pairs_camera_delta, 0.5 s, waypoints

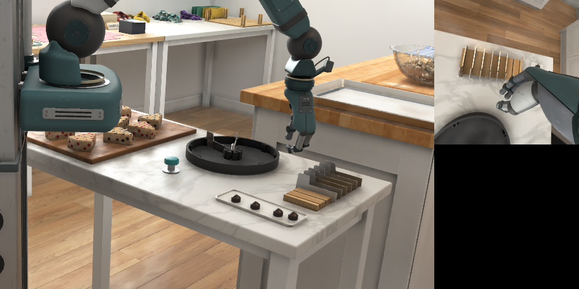R 173 -9 1495, -26 57 78, 21 82 -54, 14, tips 15 32 125, 24 62 125, 7 61 125. Base. Camera 534, 8 -95 -30

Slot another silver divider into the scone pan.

position x=+21 y=+20 z=-47 rotation rx=-3.8 ry=+44.7 rz=+13.8 grip=+1 thumb thumb_x=+0 thumb_y=+0 thumb_z=+0 index index_x=+0 index_y=+0 index_z=+0 middle middle_x=+0 middle_y=-1 middle_z=-1 | base forward=+0 left=+0 turn_left=+0.0
